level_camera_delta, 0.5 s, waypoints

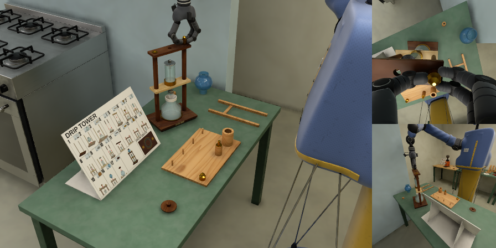R -7 741 1729, 1 100 0, 83 -1 56, 14, tips 0 -21 158, 15 17 160, -15 15 159. Base. Camera 1136, 0 57 82, 100 0 0

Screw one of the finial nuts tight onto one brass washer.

R501500501502613501486t500507496i500495497m500497498 B500500500
